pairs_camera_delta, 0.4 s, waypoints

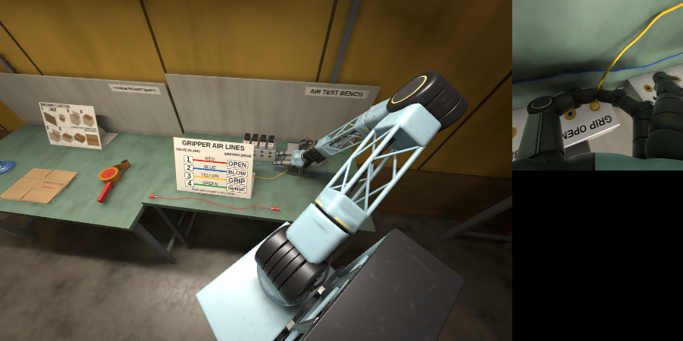R 213 -38 1164, -27 18 95, -92 -33 -20, 0, tips 0 -14 156, 30 101 173, 0 8 157, -30 101 174. Base. Camera 1709, 0 -66 -75

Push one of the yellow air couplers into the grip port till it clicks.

position x=+3 y=-12 z=+9 rotation rx=+0.2 ry=+0.2 rz=+0.0 thumb thumb_x=+0 thumb_y=+9 thumb_z=-4 index index_x=+0 index_y=+0 index_z=+0 middle middle_x=+0 middle_y=-13 middle_z=-7 ring ring_x=+0 ring_y=+1 ring_z=-1 | base forward=+0 left=+0 turn_left=+0.0
